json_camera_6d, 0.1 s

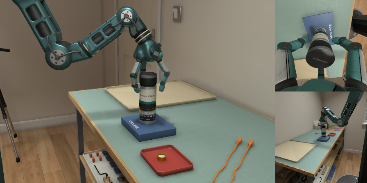R 33 -19 1070, -1 96 27, -96 -9 27, 76, tips 0 -49 153, 39 22 152, -39 22 153. Base. Camera 447, 0 -96 -28
{"arm": {"position": [0.033, -0.019, 1.070], "rotation": [-0.280, 0.260, -0.924, -0.960, -0.087, 0.266], "gripper": 0.076, "thumb": [0.000, -0.049, 0.153], "index": [0.039, 0.022, 0.152], "middle": [-0.039, 0.022, 0.153]}, "base": [0.000, 0.000, 0.000]}

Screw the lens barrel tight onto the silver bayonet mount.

{"arm": {"position": [0.033, 0.001, 1.075], "rotation": [-0.268, 0.267, -0.926, -0.963, -0.081, 0.256], "gripper": 0.058, "thumb": [0.000, -0.041, 0.151], "index": [0.027, 0.015, 0.149], "middle": [-0.026, 0.015, 0.150]}, "base": [0.000, 0.000, 0.000]}
